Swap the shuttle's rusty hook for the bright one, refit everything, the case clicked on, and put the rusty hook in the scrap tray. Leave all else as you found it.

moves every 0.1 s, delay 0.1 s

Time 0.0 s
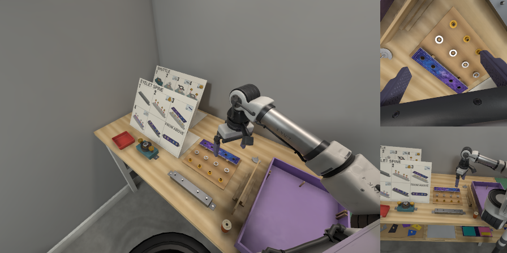C541 R540612339499600500406499467110e584571263

hold
B501502496
B503509485
B505517470
B508525457
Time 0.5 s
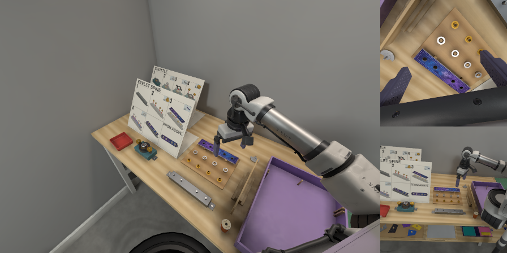C541 R540612339499600500405499467110e584571263

B510531446
B512535439
B513537436
B513537437
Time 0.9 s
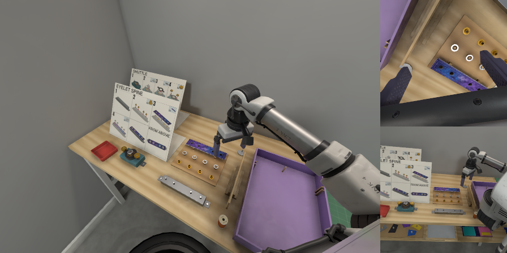C541 R540612339499600500405499467110e584571263

B511534441
B509529449
B507522460
B505514474
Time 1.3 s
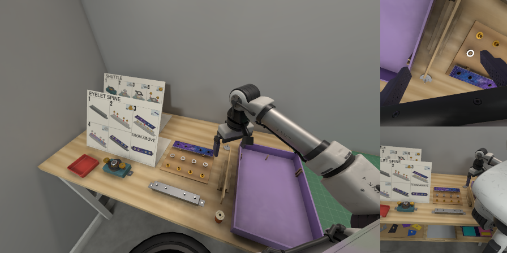C541 R541612339499600500405499467110e584571263

B502506488
hold
hold
hold
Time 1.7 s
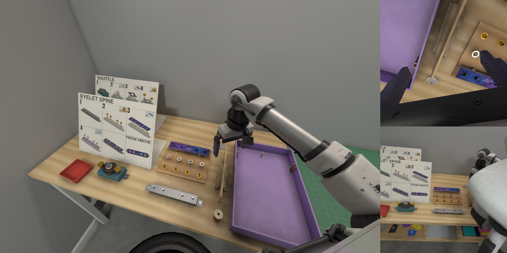C541 R540612339499600500405499467110e584571263

hold
hold
R487501500500506500460
R472502500500513500460
R458502501500519500460
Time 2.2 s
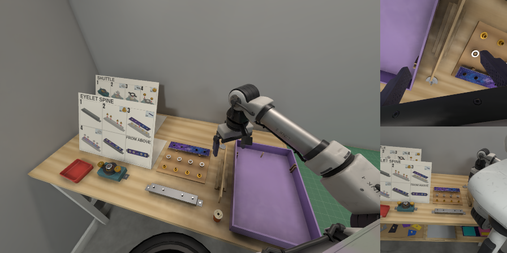C541 R537613339499600500404499473110e583569266

R450502501500523500500
R445503501500526500460
R444503501501527500460
R444503501501526501463
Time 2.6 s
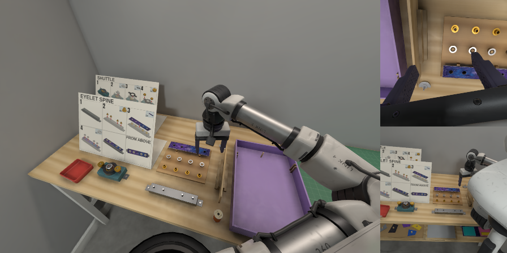C541 R515614340500600500400500508071e578563280

R445502501500526501500
R445503501500526501500
R444503501501526501500
R444503500501527501500e466481536
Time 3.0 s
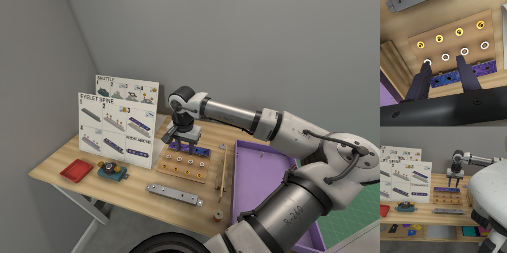C541 R491615340500600500411500545040e567557297

R445503501500527501500e463484536
R445503501500526501500e461501540
R445504501500526501500e460505538
R445505500500527501500e456497533
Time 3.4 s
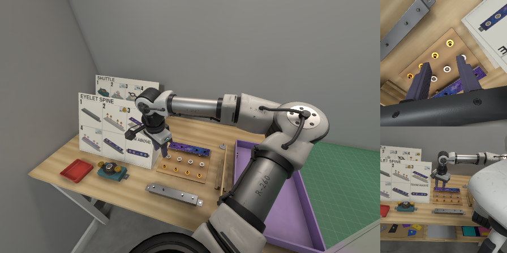C541 R467616340500600500435500576040e550554313

R445504500501527500500e453496530
R445505501501526501500e453508530
R445507501500526501500e452511527
R445508501500526501500
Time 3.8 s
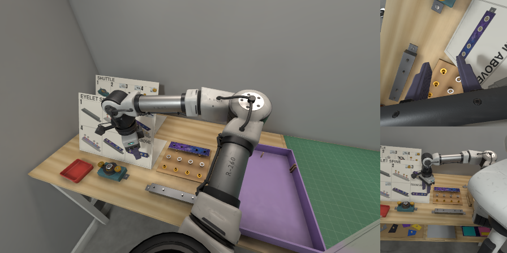C541 R444619341500600500469500595040e529555326

R445509500501526501500
R446511500501526501500
R450513501500526501500
R460514501500522501500
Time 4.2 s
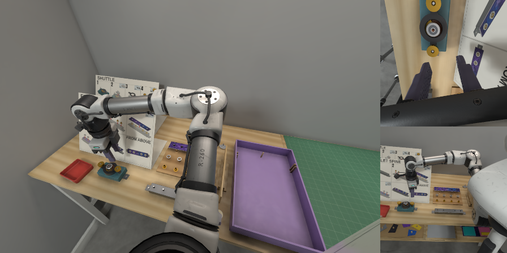C541 R420623341500600500508500600040e506556332

R472512500500516501500
R486507500500508501500
R496502501501503500500
hold
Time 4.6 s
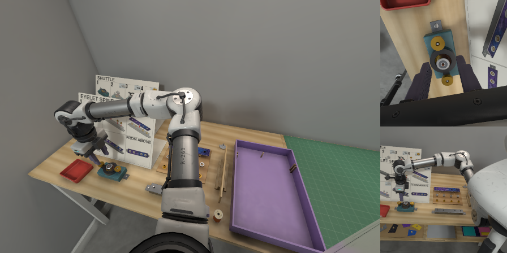C541 R410628341500600499527500596040e499557333

hold
hold
R500500500
R505507497500500500496
R514519492
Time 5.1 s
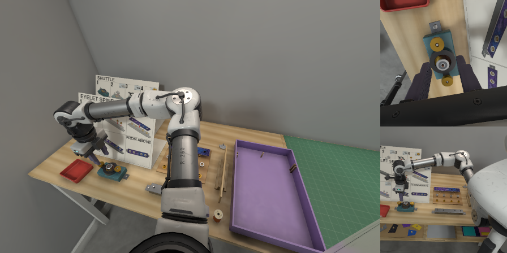C541 R410628341500600500528500596040e499557333

R515526491
R508526495
R502519499
R500509500
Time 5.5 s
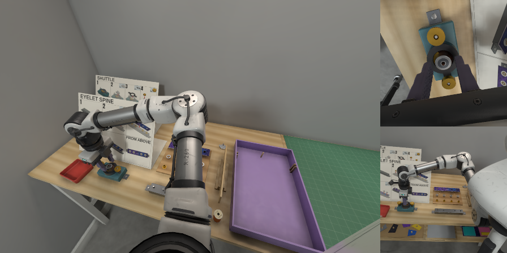C541 R415638338500600500528500596036e502561333

R500503500
hold
hold
R500499500499500500464
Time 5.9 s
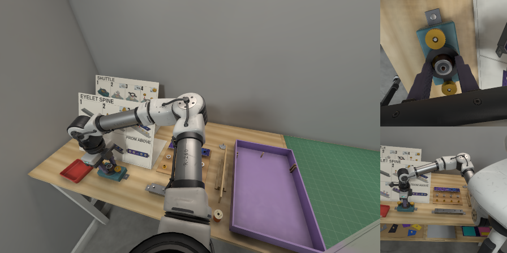C541 R415640338500600500528500596036e502561334

hold
R500500500
hold
hold
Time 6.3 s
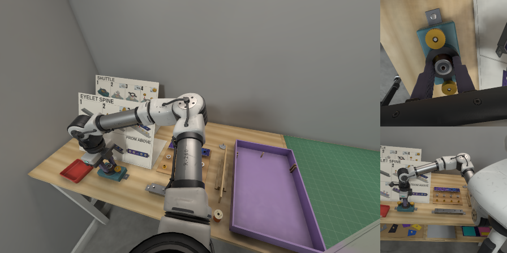C541 R415639338500600499528501596026e502562334

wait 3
R500489500
R499478499
R495475491
R489484482
